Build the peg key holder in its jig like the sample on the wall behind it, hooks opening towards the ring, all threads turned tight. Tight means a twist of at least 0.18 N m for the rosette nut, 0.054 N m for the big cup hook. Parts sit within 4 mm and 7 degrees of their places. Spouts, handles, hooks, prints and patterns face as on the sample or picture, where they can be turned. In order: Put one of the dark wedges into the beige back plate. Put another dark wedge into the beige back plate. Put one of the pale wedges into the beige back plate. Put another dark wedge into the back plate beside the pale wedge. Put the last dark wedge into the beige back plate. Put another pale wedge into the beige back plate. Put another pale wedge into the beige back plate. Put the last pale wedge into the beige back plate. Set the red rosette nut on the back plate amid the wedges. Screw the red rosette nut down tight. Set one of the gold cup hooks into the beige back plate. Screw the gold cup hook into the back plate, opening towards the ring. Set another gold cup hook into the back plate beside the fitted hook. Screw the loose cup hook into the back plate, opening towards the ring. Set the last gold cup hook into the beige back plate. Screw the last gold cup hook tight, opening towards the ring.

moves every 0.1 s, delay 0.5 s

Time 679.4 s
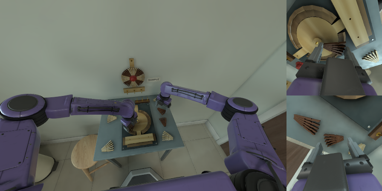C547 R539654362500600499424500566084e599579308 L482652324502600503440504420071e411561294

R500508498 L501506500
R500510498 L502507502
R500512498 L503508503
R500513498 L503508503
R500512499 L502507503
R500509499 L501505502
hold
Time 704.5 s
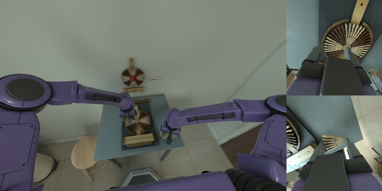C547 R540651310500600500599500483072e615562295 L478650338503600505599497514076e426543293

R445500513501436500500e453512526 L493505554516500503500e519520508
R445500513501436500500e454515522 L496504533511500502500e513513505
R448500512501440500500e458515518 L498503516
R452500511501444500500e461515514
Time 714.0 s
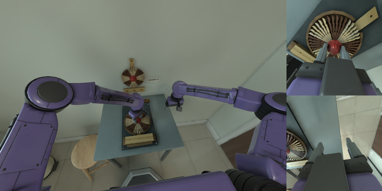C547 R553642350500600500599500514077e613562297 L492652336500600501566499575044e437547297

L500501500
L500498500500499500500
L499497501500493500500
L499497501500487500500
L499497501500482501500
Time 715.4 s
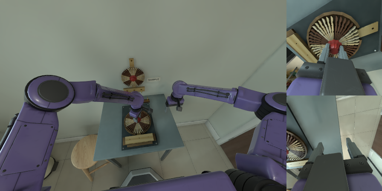C547 R553642350500600500599500514077e613561297 L491651337499600500544501590032e439545296

L500501499
L500503499
L500504499
L500505500
L500506500
L500506500
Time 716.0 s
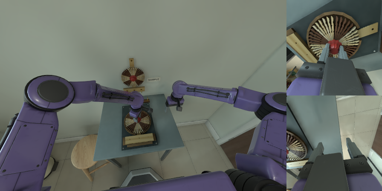C547 R553642350500600500599500514077e613561297 L492651337500600500543500590032e439545296

L500506499
L500504500
L500503500
L500502500
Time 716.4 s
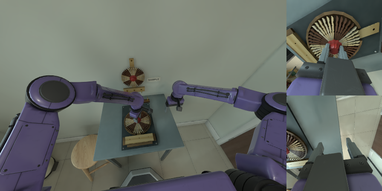C547 R553642350500600500599500514077e613561297 L492652337500600500543500590032e440545296

hold
hold
hold
hold
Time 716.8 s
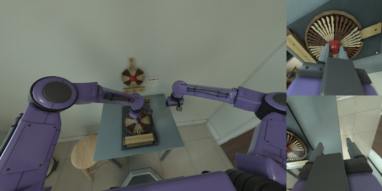C547 R553642350500600500599500514077e613561297 L492654337500600500543500590032e440546296

L500501500500515500500
L500501499500531500500
L500501499500551500500e484515505
L500501499500566500500
L500501499500575500500e477524506
L499501500500580500500
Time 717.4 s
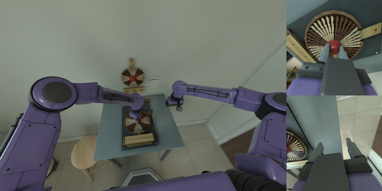C547 R553642350500600500599500514077e613561297 L492654337500600500543500590032e440546296

L499501500500581500500e478527504
L499501500500581500500
L499501500500581500500e482526502
L500501500500581500500
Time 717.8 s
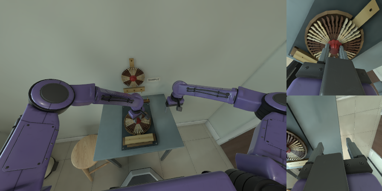C547 R553642350500600500599500514077e613561297 L492654336500600500583500555032e436550297

L500501501500581500500e487524501
L500501501500581500500
L500501501500581500500e487524499
L500501501500581500500
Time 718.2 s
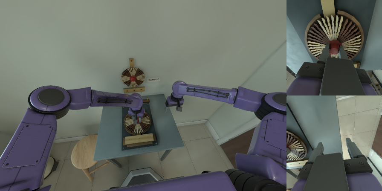C547 R553642350500600500599500514077e613561297 L492654336500600500596500471032e429557299

L500501500500581500500e491522499
L500501500500581500500
L500501500500581500500e493520498
L500501500500581500500
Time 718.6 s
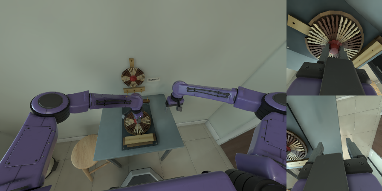C547 R553642350500600500599500514077e613561297 L492654337500600500538500408032e425564299

L500501500500581500500e495522498
L500501500500581500500
L500501500500581500500e495520497
L500501500500579500500
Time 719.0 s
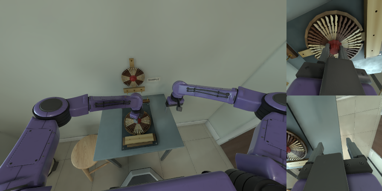C547 R553642350500600500599500514077e613561297 L491654337500600500453500412032e422571299

L500501500500571500500e497517497
L500501500500559500500
L500501500500539500500
L500501500500521500512
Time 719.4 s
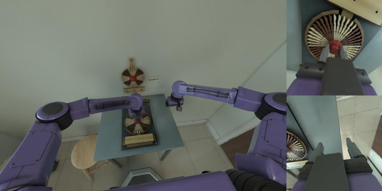C547 R553642350500600500599500514077e613561297 L492654337500600500402500481032e421576298

hold
hold
hold
L500501499500498500500
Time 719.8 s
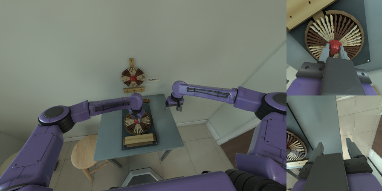C547 R553642350500600500599500514077e613561297 L492654337500600500415500553032e420582297

L500500499500486500500
L500499499500470500500e501496501
L500498500500451500500
L500497500500437500500e502488502
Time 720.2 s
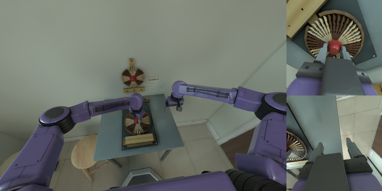C547 R553642350500600500599500514077e613562297 L492654337500600500422500563044e420582297

L500497500500428500500
L500498500500424500500e502483502
L500499500500423500500
L500499500500422500500e505483502
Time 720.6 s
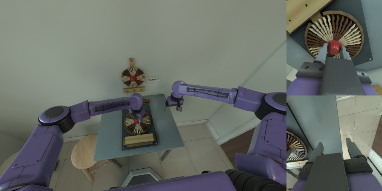C547 R553642350500600500599500514077e613562297 L492654337500600500412500548044e420582297

L500499500500422500500
L500500500500422500500e505482501
L499500500500423500500
L500500499500423500500e507483501
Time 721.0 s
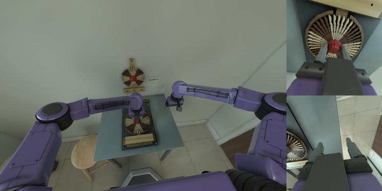C547 R553642350500600500599500514077e613561297 L492653337500600500403500474044e420577298

L500499500500422500500
L500500500500422500500e508482500
L500500500500422500500
L500500500500422500500e512481500
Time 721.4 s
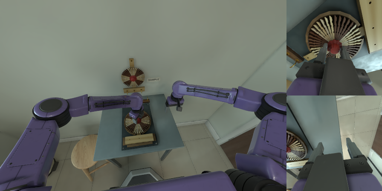C547 R553642350500600500599500514077e613562297 L492654337500600500456500410044e422571299

L499499500500422500500
L500499500500422500500e513478498
L499499500500423500500
L500500500500423500500e516479497
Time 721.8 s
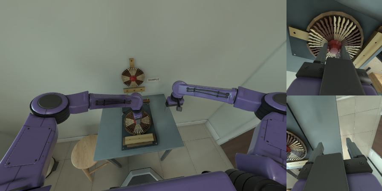C547 R553642350500600500599500514077e613561297 L492654337500600500538500408044e424565299

L500500500500422500500
L500500500500422500500e518480496
L500500500500422500500
L499499500501424500500e520479494
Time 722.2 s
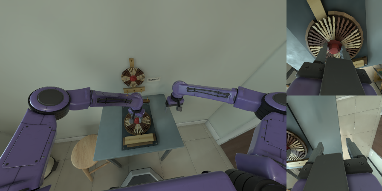C547 R553642350500600500599500514077e613561297 L492653337500600500595500468044e429558299

L499499500501432500500
L500499500501443500500
L500500500500462500500
L500500500500480500460
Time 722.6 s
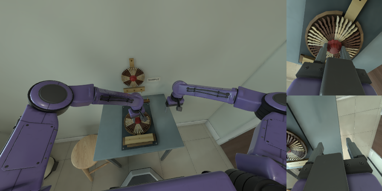C547 R553642350500600500599500514077e613561297 L492653337500600500587500550044e434551298

L500500500500492500460
L500500500500498500460
L500500500500500500490
L500500500500500500490
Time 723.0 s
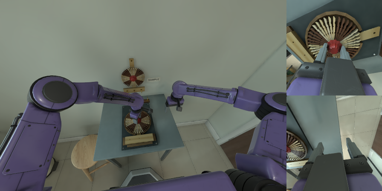C547 R553642350500600500599500514077e613561297 L492653337500600500531500595044e441545296

L500500500500500500490
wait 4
L500500500500514500500e492505502
L500500500500530500500
L500500499500550500500
L500500499500563500500e477518506
L500500499500571500500
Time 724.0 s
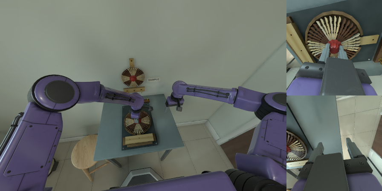C547 R553642350500600500599500514077e613561297 L492653337499600500520500598031e443544295

L500500500499575500500
L500500500499577500500e477524505
L500500500499577500500
L500500500500577500500e479525503
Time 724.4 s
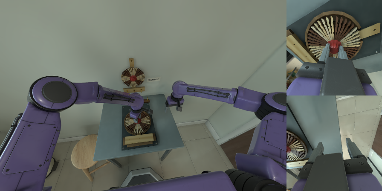C547 R553642350500600500599500514077e613561297 L492653337499600500552500586031e440546296

L499500500500577500500
L499500499500577500500e484525502
L499501500500577500500
L500501500500577500500e489522501
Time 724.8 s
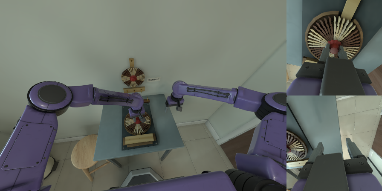C547 R553642350500600500599500514077e613562297 L492654337500600500598500521031e433552298

L500501500500577500500e490520500
L500501500500577500500e491522500
L500501500500577500500
L500501500500577500500e492520499
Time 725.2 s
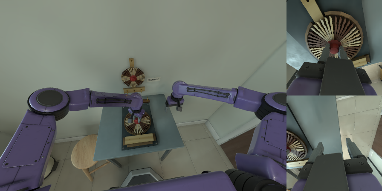C547 R553642350500600500599500514077e613561297 L492653337500600500581500441031e427559299

L500501500500577500500e493521498
L500501500500577500500
L500501500500578500500e495520498
L500501499500578500500
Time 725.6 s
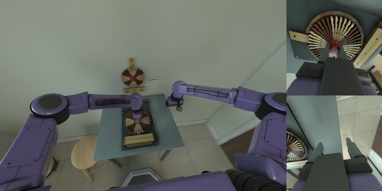C547 R553642350500600500599500514077e613561297 L492654337500600500510500400031e424566299

L500501499500577500500e496518498
L500501499500577500500
L500501500500576500500e496518497
L500501500500568500500
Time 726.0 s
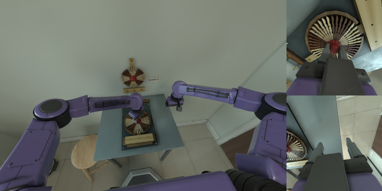C547 R553642350500600500599500514077e613562297 L492654337500600500432500426031e421573298

L500501500500557500500
L500501500500537500500e498508498
L500501500500520500513
hold
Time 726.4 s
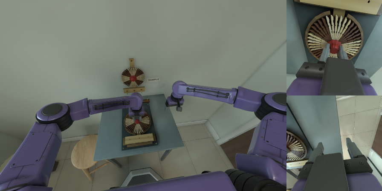C547 R553642350500600500599500514077e613561297 L491653337500600500400500502031e420578298

hold
hold
L501499499500498500500
L500499499500486500500
